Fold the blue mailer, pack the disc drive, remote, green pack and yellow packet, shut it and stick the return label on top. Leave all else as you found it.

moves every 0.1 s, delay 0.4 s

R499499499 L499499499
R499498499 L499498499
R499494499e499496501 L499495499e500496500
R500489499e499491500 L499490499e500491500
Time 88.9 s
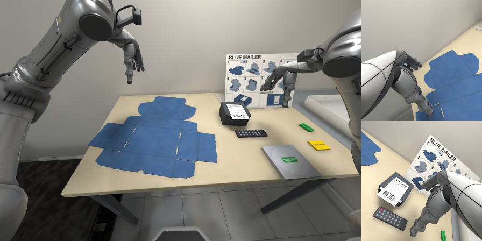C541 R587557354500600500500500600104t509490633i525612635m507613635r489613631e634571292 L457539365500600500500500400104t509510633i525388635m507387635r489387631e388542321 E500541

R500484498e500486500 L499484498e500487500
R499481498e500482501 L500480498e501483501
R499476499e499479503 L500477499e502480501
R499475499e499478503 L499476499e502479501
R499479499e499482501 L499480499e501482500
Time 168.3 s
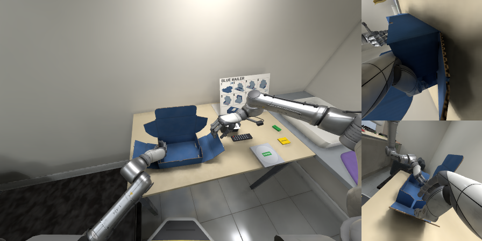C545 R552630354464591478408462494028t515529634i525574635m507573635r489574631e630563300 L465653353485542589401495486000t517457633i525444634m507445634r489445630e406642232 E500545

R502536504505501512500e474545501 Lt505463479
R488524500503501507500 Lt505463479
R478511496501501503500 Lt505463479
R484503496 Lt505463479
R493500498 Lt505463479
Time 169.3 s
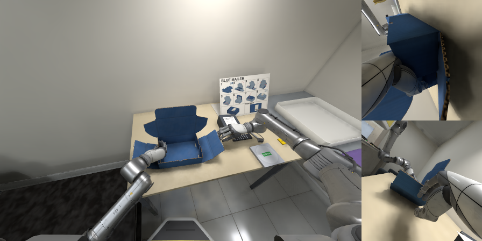C545 R561649361433574492427433490028t515528634i525573635m507573635r489574631e621596293 L465654353485542589401495486000t517457633i525444634m507445634r489445630e406642232 E500545

R498500500 Lt505463479
Lt505463479
Lt505463479
R499499499 Lt505463479
Lt505463479
R496495498500500499500t500497500i500503500m500503500r500503500 Lt505463479
R489488497500499498500 Lt505463479
R485484496500498497500t499497500i500503500m500504500r500503500 Lt505463479
R485483497501499496500t499497500i500503500m500504500r500503500 Lt505463479
R485484497501500496500 Lt505463479
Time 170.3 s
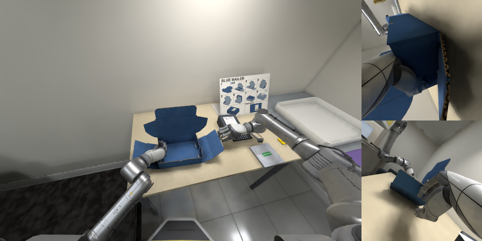C545 R561649361433574492427433490028t515528634i525573635m507573635r489574631e621596293 L465654353485542589401495486000t517457633i525444634m507445634r489445630e406642232 E500545

R485484497501500496500t499495500i500504500m500505500r500504500e507488501 Lt505463479
R484485497501500496500t500497500m500503500 Lt505463479
R482487497500500496500t499495500i500505501m500506501r500505500 Lt505463479
R481489496500500496500t500498500i500502501m499503501r500502500 Lt505463479
R480489496501500496500t499495500i500504500m499506501r500504500 Lt505463479r500503499
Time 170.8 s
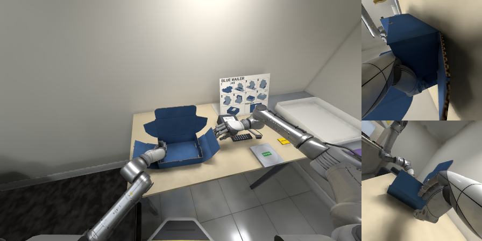C545 R554642360438578491423438489038t514524634i525578635m507578635r489578631e625592292 L465654353485542589401495486000t517457633i525444634m507445634r489445630e406642232 E500545

R478490496501500497500t500498500i500501500m499503500r500502500 Lt505463479
R476492496501500497500t499495500i500505500m500507500r500505500e498494506 Lt505463479
R475496496t499495500i500505500m500508500r500505500e496496507 Lt505463479
R475499496501500499500 Lt505463479
R477503496500500499500t500499500i500501500m501503500r500501500 Lt505463479r500504498
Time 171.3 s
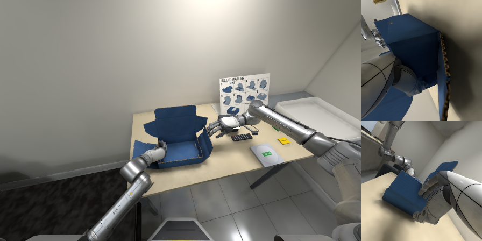C545 R545636358445583492418444488048t513519634i525583636m506583636r489584631e627587293 L465653353485542589401495486000t517457633i525444634m507445634r489445630e406642232 E500545

R478506496500500499500t500498500i500502500m501504499r500502500 Lt505463479
R480509496r500502500 Lt505463479
R482512497 Lt505463479
R485515497t500501500i500499500m500499500r500499500 Lt505463479
R488515497501501500500t500501500m500496501r500499500 Lt505463479
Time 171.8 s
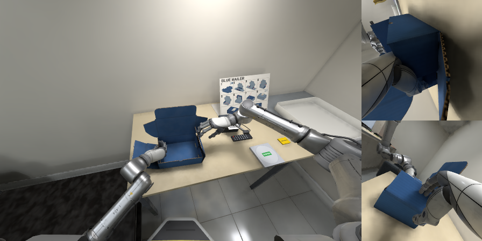C545 R533635357448585492416447488061t512513634i525589636m506591636r489589631e625586296 L465654353485542589401495486000t517457633i525444634m507445634r489445630e406642232 E500545

R489512497502501500500t501503500i500497500m500497501r500497500 Lt505463479
R491507498503501499500m500495501r500497500 Lt505463479
R492503498503502498500t501504500i500496500m500495500r500495500e500497502 Lt505463479
R492502498503502497500t501504500m500495500 Lt505463479
R494502498503501498500m500499500 Lt505463479
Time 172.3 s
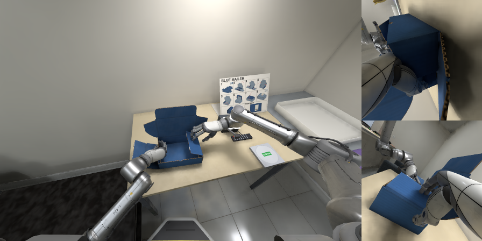C545 R524642356448585493416447488063t512512634i525589636m507593635r489590631e620591298 L465654353485542589401495486000t517457633i525444634m507445634r489445630e406642232 E500545

Rt501515498i500492499m500496499 Lt505463479
R499500499t502525495i499486498m499492499 Lt505463479
Rt500498500i500499500m500498500 Lt505463479
Ri500503500 Lt505463479r500503499
Rt499492501i501506501 Lt505463480
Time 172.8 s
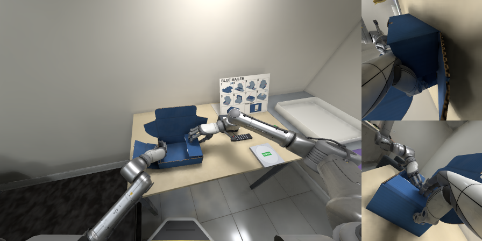C545 R520644355450586498414450487052t513517634i525585636m507586635r489585631e620591298 L465654353485542589401495486000t517457633i525444634m507445634r489445630e406642232 E500545

Rt499495500i501504500 Lt505463479
Rt500499500i500501500 Lt505463479
R499501499501501499500t500501500 Lt505463479r500504498
R497505499507503495500 Lt505463479
R496508498513505491500i500499500m499501500 Lt505463479
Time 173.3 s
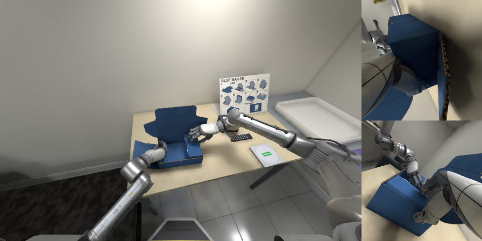C545 R520644355450587499414450487050t513518634i525584635m507583635r489585631e620591298 L465654353485542589401495486000t517457633i525444634m507445634r489445630e406642232 E500545

R496508497515506491500t500501500 Lt505463479
R497508497516506491500t500502500i500500501r500498500 Lt505463479
R498509498516505491500i500499500r500495500 Lt505463479
R499508498516503492500t500508499i500495500m500498500r500495500 Lt505463479
R499507497515502493500t500507499i500495499 Lt505463479
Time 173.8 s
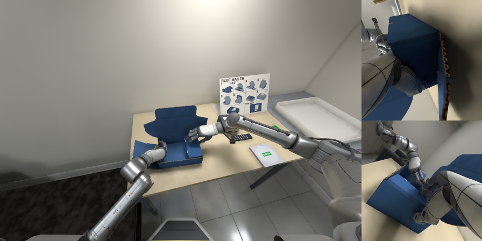C545 R520647355456589509411457486051t513517634i525585635m507584635r489585631e622589297 L465654353485542589401495486000t517457633i525444634m507445634r489445630e406642232 E500545

R499506497515502492500t500507499i500495499m501497500r500497500 Lt505463479
R500506498516501492500i500496500m501497500r500497500 Lt505463479
R501507499515501492500t500505500i500497500 Lt505463479
R501506499514500491500t500505500i500496500m500497500r500498500 Lt505463479
R502505500513499490500t500505499i500495499r500498500 Lt505463479
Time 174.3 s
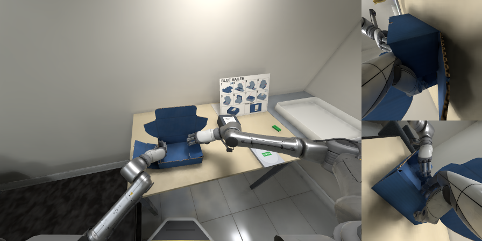C545 R520651355470589535405474484046t514521634i525583636m506584635r489580631e626586295 L466654353485542589401495486000t517457633i525444634m507445634r489445630e406642232 E500545

R501504500512498490500t500506499i500494500m500496500r500497500 Lt505463479
R501504500510497491500t499507498i500494499m500496499r500497500 Lt505463479
R502504500509497491500t499507498i499494499m500496499r500497500 Lt505463479
R502504500509498492500t499508499i499493499m500497500r500497500 Lt505463479
R502503499508500498500t498506499m500497500 Lt505463479
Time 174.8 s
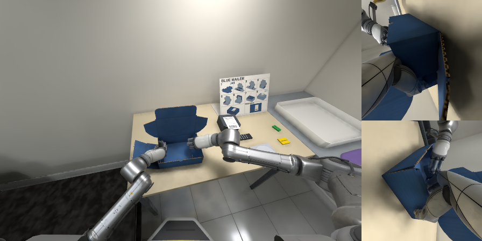C545 R521653356485579559402496480035t515527634i525578635m507579635r489576631e625599286 L465654353485542589401495486000t517457633i525444634m507445634r489445630e406642232 E500545

R503504499506502506500t498507499i500492499m500497500 Lt505463479
R503506499504504512500t498509498i500490498m500496499r500498500 Lt505463479
R503506500503505514500t498510497i500490498r500497500 Lt505463479
R503504500502503509500t498511497i499490498m500497499 Lt505463479
Rt498511497i499489498m500497500r500498500 Lt505463479
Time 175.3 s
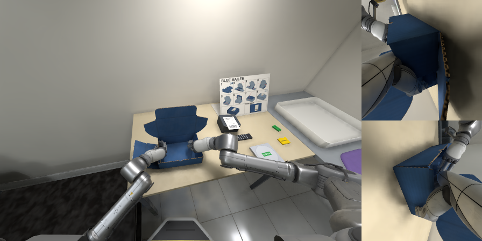C545 R522655356492571570404513476024t516534632i524574635m507574634r489572631e623604283 L466654353485542589401495486000t517457633i525444634m507445634r489445630e406642232 E500545

R500502500500501500500t498512496i499489497 Lt505463479
Rt498513496i499487497m500496500r500498500 Lt505463479
Rt498515495i499487496m500496499 Lt505463479
Rt497516494i499486496m499496498r500498500 Lt505463479
R500500501t498518494i498486496m499495498 Lt505463479
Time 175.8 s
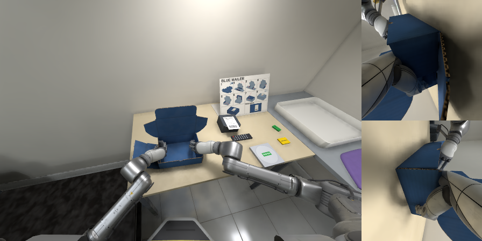C545 R523656356484564575402497482017t517537632i525571635m507569634r489568631e623611272 L465654353485542589401495486000t517457633i525444634m507445634r489445630e406642233 E500545

R500498501t497519493i498486496 Lt505463479
R500496500t497520493i498485496 Lt505463479
R500495500t497521492i498484495m500494498r500499500 Lt505463479
Rt497522491i498483494 Lt505463479
Rt497523491i497482494m500492498r500498500 Lt505463480r500503499
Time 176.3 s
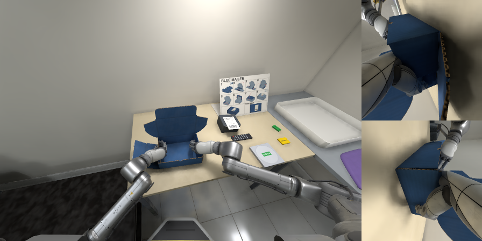C545 R523656356484564575402497482014t517538632i525569635m506567634r489566631e623612272 L465654353485542589401495486000t517457633i525444634m507445634r489445630e406642233 E500545

Rt497524490i497481493m500492497 Lt505463480
Rt497525489i497481493m500491496 Lt505463480
Rt497526489i498480493m500491496r500495498 Lt505463480
Rt497527488 Lt505463480
Rt497528487i497480492m499490496 Lt505463480
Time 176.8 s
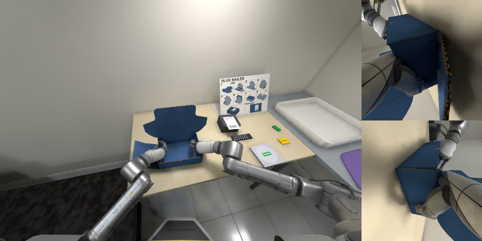C545 R523654356485564575402497482013t517539633i525569635m506567634r489565631e624611272 L465654353486542590401495486000t517457633i525444635m507445634r489446630e406642232 E500545

R500499500t497529487i497480492 Lt505463480
R500498500t497530486i497479492m499490496 Lt505463480
R500496500t497531486i497478492m500489496 Lt505463480
R500496500t497532484i496478491m500489495r500495498 Lt505463480
Rt497533484i495478491m500488495 Lt505463480
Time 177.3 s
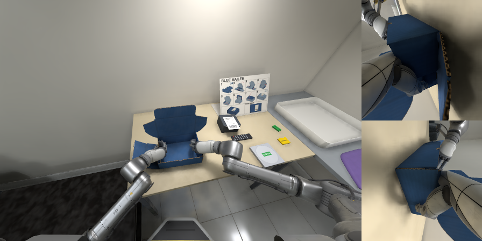C545 R523655356485564575402497482011t517540632i526567635m507566634r489564631e624611272 L465654353486542590401495486000t517457633i525444635m507445634r489446630e406642232 E500545

Rt496533484 Lt505463480r500503499
Rt496533484 Lt505463480
Rt496533484i498478491 Lt505462480
Rt496533484m499488494 Lt505462480r500504498
Rt495532484 Lt505462479
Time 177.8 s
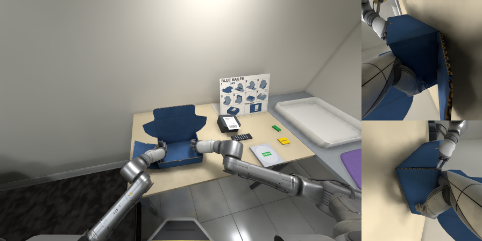C545 R523654356485564575402497482009t517540632i526566635m507565634r489564631e624611273 L465654353486542590401495486000t517457633i525444635m507445634r489446630e406642232 E500545

Rt493526488i496484493m499491495r500496499 Lt505462479
Rt491520491i496488495m499492496 Lt505462479r500503499
Rt491518493i496489496m499493497r500497499 Lt505462479
R499502499t492515494i497491496m499494497 Lt505462479
R499505499t492515495i498491497 Lt505462479r500504498
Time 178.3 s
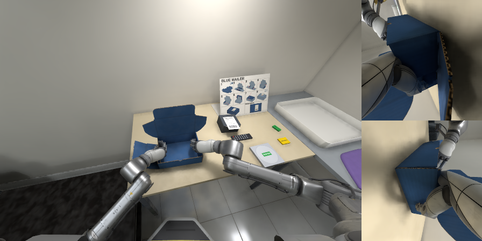C545 R523654356485564575402497483007t517541632i527564635m507564634r489563631e624610273 L465654353486542590401495486000t517457634i525444635m507445634r489446630e406642232 E500545

R500507500t493514495r500498499 Lt505462479
R499507500t493514495i499492498m500495498 Lt505462479
R499506499t495507498i500496499m500498499r500499500 Lt505462479
R499508499t495508498m500498499r500500501 Lt505462479r500504498
R499510500t495509497i500496498 Lt505462479
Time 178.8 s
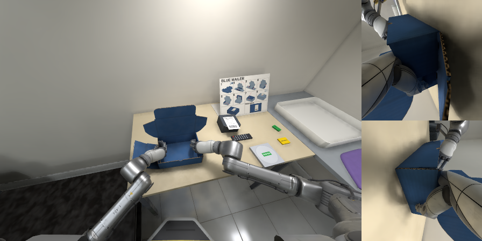C545 R523655356485564575402497483009t517539633i525565635m507564634r489563631e623611272 L465654353485542590401495486000t517457634i525444634m507445634r489446631e406642232 E500545

R500510500t495512496r500499500 Lt505462479
R500511500t501513496i499495498m499499500r500498499 Lt505462479
R500512500t501512497 Lt505462479
R500513500t501512496i499496499 Lt505462479
R500514501t501512496 Lt505462479
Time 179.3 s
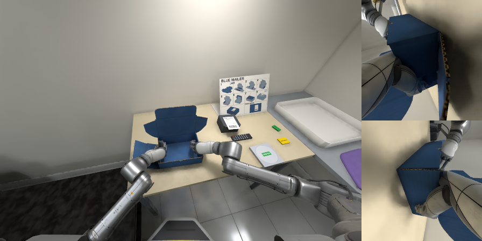C545 R523657356484565574402496482010t516538634i525563634m507563633r489563631e623612273 L465654353485542589401495486000t517457634i525444634m507445635r489446630e406642233 E500545

R500515501t501512497m500500501 Lt505462479
R501515501t501512497 Lt505462479
R501514501t501512496 Lt505462479
Rt501512496 Lt505462479
Rt501508498i500502501m500501500r500502501 Lt505462479
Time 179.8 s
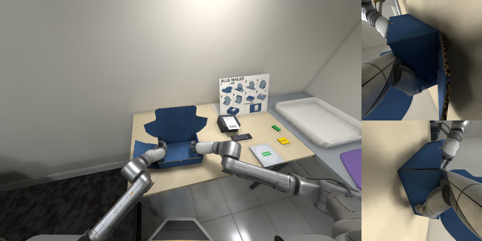C545 R523658356486567573401497483008t516537634i524560633m506562633r489561630e623611274 L465654354485542589401495486000t517457633i525444634m507445635r489446631e406643233 E500545

Rt500501500i500505502m500504501r500505501 Lt505462479
Rt499497500i501507502m501505501r500506501 Lt505462479
Rr500505500 Lt505462479
Rt500498500 Lt505462479
Ri500501500 Lt505462479
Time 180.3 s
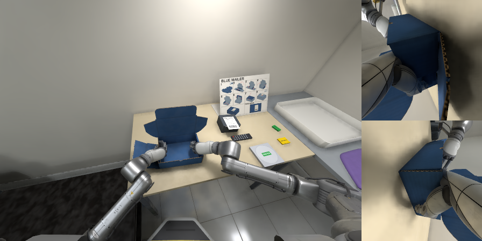C545 R523659356486568572401497484009t516537634i524561634m506563634r489562631e623611275 L466654354485542589401495486000t517457633i525444634m507445635r489446630e406643233 E500545

Lt505462479
Rt500501500 Lt505462479
Lt505462479
Lt505462479
Lt505462479
Lt505462479
Lt505462479
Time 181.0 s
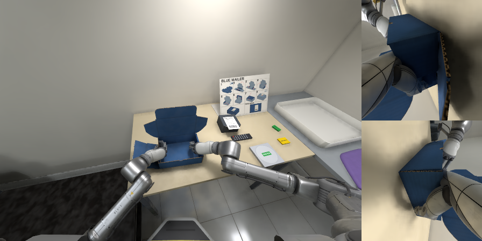C545 R523659356485569571402497483018t516533634i525567635m507567635r489568631e623611275 L466654354485542589401495486000t517457633i525444634m507445635r489446630e407643233 E500545

Lt505462479
Rt500503500i500498500m500498500r500498500 Lt503472487i496514493m499507496r500503499
R502509502t501505500i500496500m500495500r500495500 Lt501492497i499504498m500502499r500501500
R502506502t500501500i500495500 Lt500501500i501500500m500499500r500499500
R501504502i500495500m500495500r500495500 Li502500500
R501501502i500495500m500495500r500495500 Li500499500m500499500r500499500
R501499501i500495500m500495500r500495500 Lt500500499i500499500m500499500r500498500
R501498501i500495500m500495500r500495500 Lt500502500i500496500m500496500r500496500
Rt500504499i500499499m499499499r500494500 Lt499506500i500492500m500491500r500490500
Rt501509498i499497498m499498498r500498499 Lt498511500i500488500m500488500r500490500
R501500500t501513496i498495497m499497498r500497499 L498504499504501500500t498511500i499488500m500488500r500489500
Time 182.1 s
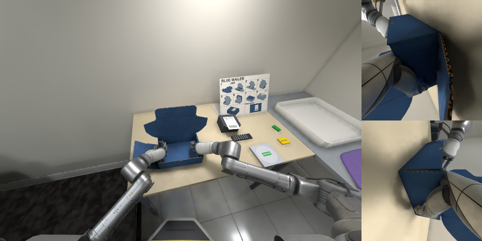C545 R523658356486567572401497483010t516534635i525561635m507561635r489561631e623611274 L466654353485543589401495486001t517460634i526443635m507443635r489444631e406643233 E500545

R501500500t501514496i498494498r500496498 L498500499i499491501m499491501r500489501
Rt501513496m500496498 L498489498502502498500
Rt501512496i499494498 L498476496499503496500e485495508
Rt501513496 L497468495496503495500m500499500
Rt500513496m500497499 L494468494494503494500
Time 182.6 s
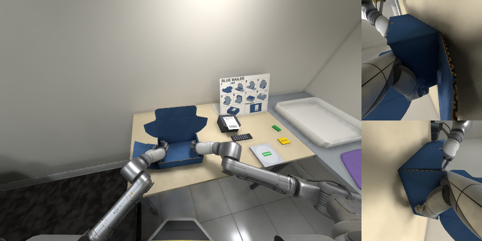C545 R523657356485565574402497483006t516536634i525558635m506559635r489559632e623612272 L465654353485543589401495486023t515470634i525430635m507431635r489433631e406642232 E500545

Rt500513496 L486475491492504492500
Rt500513496 L476482487489505490500t500499501i500503500m500503500r500503500
Rt500513496 L469487483487505489500t500499500i500502500m500501500
Rt500513496 L466490482487505489500t500494499i500504499m500502499r500504500e442456496
Rt500513496 L465492482486506488500t500497500i500502500m500503500e441446495
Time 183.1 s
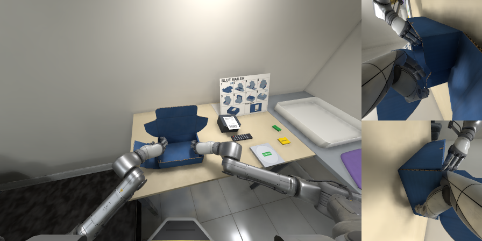C545 R523657356485565574402497483005t516536634i524558635m506558635r489558632e623612272 L465643351491548587401501489032t515473634i525426636m506426635r489425632e397639237 E500545

Rt500513496 L466493483486506488500t500499500i500502500m500501500r500502500
Rt500513496 L466495486486506488500t500496499i500503499m500502500
Rt500513496i500495498 L466498491486506488500t500499500i500501500m500502500r500501500e450415515
Rt499513496 L468502498486504490500t500498500i500501500m500501500e467433518
Rt499513496 L471503503488503491500t500495499i500503499m500502499e487469511
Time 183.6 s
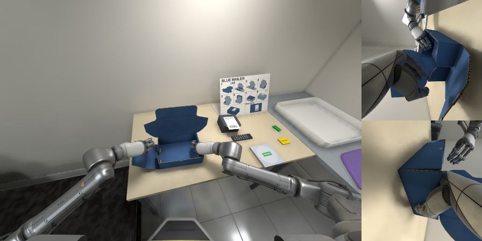C545 R523657356485565574402497483005t516536634i524558635m507558635r489558632e623612272 L452635342509565575402518496026t515470634i525429635m506428635r489428632e368618236 E500545

Rt499513496 L473503505488504490500t500502500i500499500m501500500
Rt499513496 L471504504487506489500t500498500i500501500m500501500
Rt499513496r500495498 L472508504486506488500t499503501i500498501m500500501
Rt499513496 L476513505486506488500t500498500i500501500
Rt499513496 L483520506486506488500t500501500i500499500
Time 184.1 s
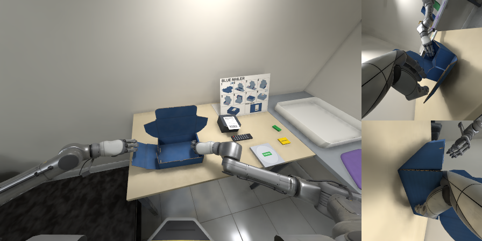C545 R523657356485565574402497483005t516536634i525557635m507558635r489558632e624612272 L435635337530578555407537499021t516468634i525431635m506430635r489430632e348585240 E500545

Rt499513496i499496499 L489527507485506488500t500501500
Rt499513496 L495530507486505489500
Rt499513496m500498499 L499528506487505490500e518520529
Rt499513496 L507521505490504493500
Rt499513496 L518510505495502497500
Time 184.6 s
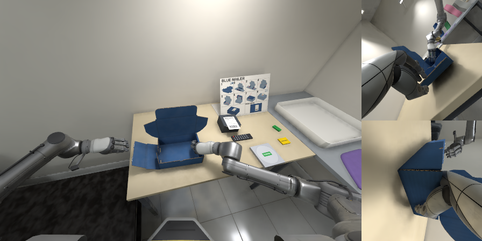C545 R524657356485565574402497483005t516536634i525557635m507558635r489558632e624612272 L421642339554579529418558496019t516467634i525432635m507431636r489430632e353597244 E500545

Rt499513496i499496498 L520502503
Rt498513496 L511499501500500500500
Rt498513496
Rt498513496
Rt498513496
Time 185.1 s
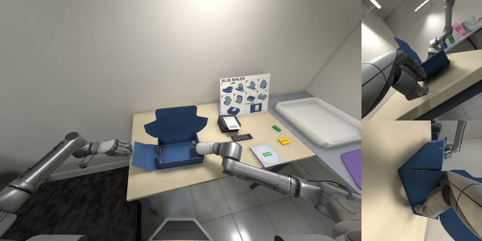C545 R524658355485565574402497483005t516536634i525557635m507558635r489558632e624612271 L423654341568573510428569489021t516468634i525431635m507431636r489430632e362607256 E500545

Rt498513496
Rt498513496 L501499499
Rt498513496 L502499499
Rt498513496
Rt498513496
Rt498513496r500495497
Rt498513496
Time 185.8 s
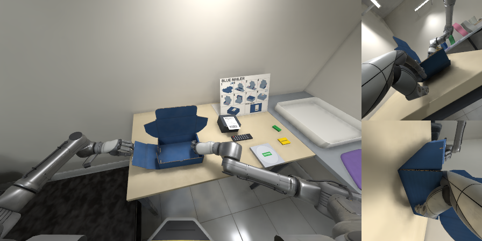C545 R523658355485565574402497483006t516536634i525558635m507558635r489558632e624612271 L427654341568572509428569489021t516468634i525431635m507431636r489430632e363608257 E500545

Rt498513496 L502498499
Rt497513496r500496498 L507493498500499501500
Rt497513496 L511487498t500503501i500497501m500497500r500498500
Rt497513496i499497499 L511486498500499501500
Rt497513496 L510487499500499502500i500498500
Rt497513496 L509488500500500503500t500503500i500497500m500497500r500496500
Rt497513496i500496499 L508488501500500503500t500500499i500500499m500499500r500499500e494490505
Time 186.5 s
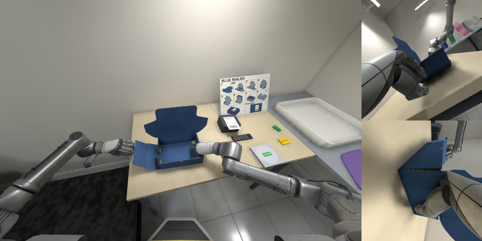C545 R523658355485565574402497483005t516536634i525558635m507558635r489558631e624612271 L429652341568573510428568489021t516468634i525431635m507431636r489430632e362608256 E500545

Rt497513496 L508488501500500502500t500503500i500497500m500497500r500497500
Rt497513496 L508488500500500502500t500501500i500499500m500499500r500500499
Rt497513496 L510488500500500503500t499504500i500496500m500496500r500496500
Rt497513496 L512488501499500504500t500501500i500499500m500499500r500499500
Rt497513496 L515487502499500504500t499504500i500496500m500496500r500496500
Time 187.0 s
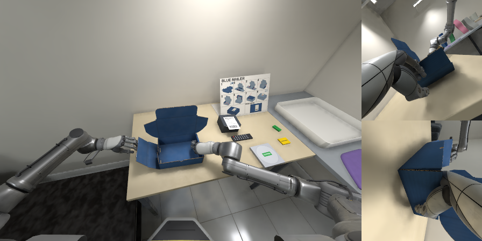C545 R523657355485565574402497482006t516536634i525558635m507558635r489558631e624612272 L433646342564576510425565488028t515471634i525428635m507427635r489426632e359604256 E500545

Rt496513496 L518487502500500504500t500501500i500499500m500499500r500499500
Rt496513496 L519487501500500504500t499504500i500496500m500495500r500496500
Rt496513496 L517487501500500504500t499506500i500494500m500491500r500493500
Rt496513496m500498500 L511492501t499508500i500492500m500488500r500492500
Rt496513496 Lm500490500
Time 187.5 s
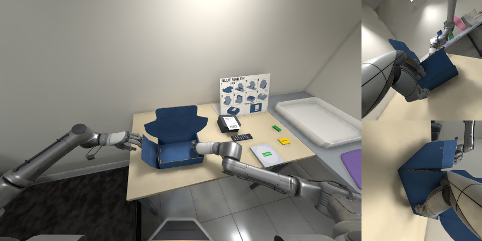C545 R523657355485565574402497482006t516536634i525558635m507558635r489558631e624612272 L440640343559580509421560487036t514475634i525423635m507424635r489423631e357599259 E500545

Rt496513496 L500499499500500500500
Rt496513496 Lm500497499
Rt496513496 L502499499t500501500i500499500m500498499r500499500
Rt496513496 L512497501500500501500t500503500i500497500m500497500r500497500e501496510
Rt496513496m500498499 L523495503500500502500i500498500r500498500
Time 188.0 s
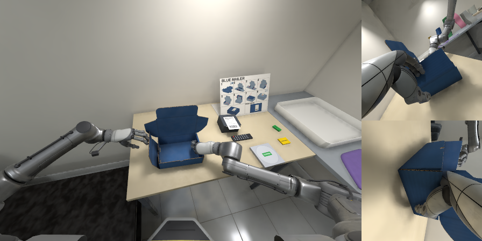C545 R523657355485565574402497482006t516536634i525558635m507558636r489558631e623612272 L445636343555583508418556487053t513483634i525415635m507413635r488415631e356596263 E500545

Rt496513496 L527496504500500503500t499504500i500496500m500496500r500496500
Rt496513496 L526498503500500503500
Rt496513496 L524502503500500502500
Rt496513496 L521506502t500502500i500499500m500498501r500498500
Rt496513496i499497499 L519510502i500499500r500499500
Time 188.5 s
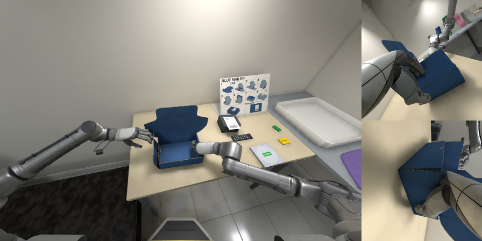C545 R523657355485565574402497482006t516536634i525558635m507558636r489558631e624612272 L451635344554584508417554487059t513486634i525412635m507409635r488412631e357594266 E500545

Rt496513496 L517514501m500500501
Rt496513496 L514515501m500501501
Rt496513496 L512515501501499500500t500499500i500502500m500501500r500502500
Rt496513496 L510510500502499501500t501496500i500504500m500505500r500504500
Rt496513496 L509506500502499503500i500505500m500505500r500505500
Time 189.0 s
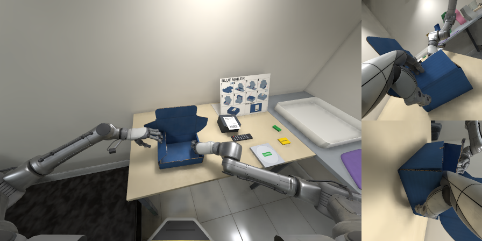C545 R523657355485565574402497483006t516536634i525558635m507558636r489558631e624612271 L463639346552585508416552487065t512489634i525410635m506407635r488409631e361597274 E500545

Rt496513496 L507503500502498504500t501496500i500505500m500505501r500505500
Rt496513496 L507502500503498503500t501496500m500504500e500496505
Rt496513496 L504501499t500496500i500503500m500501500
Rt496513496 Lt501485498i500508499m500504499
Rt496513496 Lt502476495i499514498m500507499
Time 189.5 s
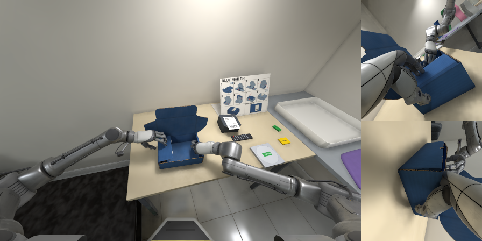C545 R523657355485565574402497483006t516536634i525558635m507558636r489558631e623612271 L468644347550586510415551487057t513486634i525414635m507412635r488413631e365602275 E500545

Rt496513496 Lt500502500i501500500m500501500
Rt496513496 Li500496500m500498501
Rt496514496 Lt499508501i500494501
Rt496514496 Li500496500
Rt496514496 Lt500501500i500499500
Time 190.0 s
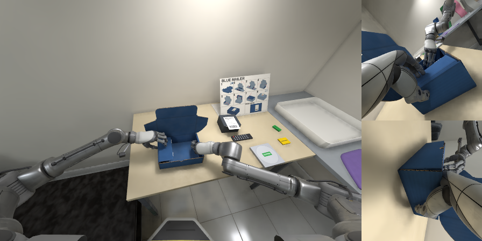C545 R524657355485565574402497483006t516536634i525558635m507558636r489558631e623612271 L469645347548587513414550486040t514476633i524421635m506419634r488415631e365601276 E500545

Rt496513496 L502502499502499503500t500499500i500501500
Rt496513496 L504505498507496508500
Rt496514495 L505507497510495512500m500499501
Rt496514496 L505507497512495513500
Rt496513496 L504508497513495513500t501496500r500503500
